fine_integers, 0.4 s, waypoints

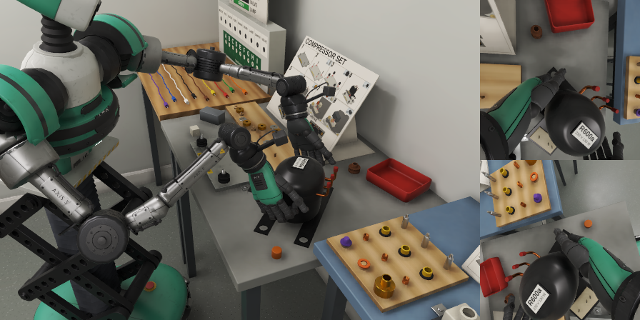R 598 22 892, 50 69 -52, 20 -68 -71, 0, tips 65 96 80, 24 81 104, 5 88 111, -13 81 106, -31 68 91. L 613 119 893, 3 -83 -55, -45 -50 74, 0, tips 64 -96 80, 23 -83 105, 5 -89 111, -13 -78 106, -31 -69 91. Base. Camera 667 -755 1485, -21 81 -55, 97 25 -1
59778,2230,89228,-22029,405,-7103,0,6463,9552,7984,2355,8062,10428,497,8835,11058,-1335,8128,10569,-3144,6843,9088,61267,11903,89302,21174,-4883,2962,0,6426,-9550,7978,2323,-8308,10513,492,-8850,11074,-1337,-7838,10560,-3129,-6890,9064,0,0,0

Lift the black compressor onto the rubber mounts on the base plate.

59728,3485,91108,-21778,339,-7130,0,6441,9615,7982,2352,8076,10432,437,7576,11146,-1263,7300,10598,-3146,6836,9084,60849,10321,90964,20957,-5033,2925,0,6435,-9611,7999,2289,-7528,10434,467,-7541,11135,-1359,-7801,10590,-3132,-6892,9060,0,2,2
